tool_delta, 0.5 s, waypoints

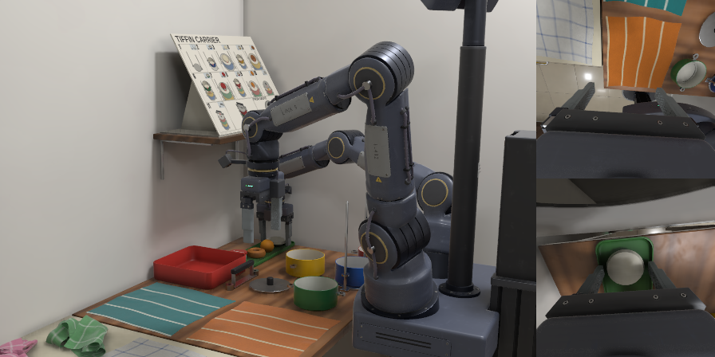R 28 600 2140, 4 100 8, 88 1 -48, 80. L -9 378 1418, 0 100 0, 47 0 88, 110. Base. Camera 625, 0 18 98, 100 -1 0

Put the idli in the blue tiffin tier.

R500500502500500500497 B500500500
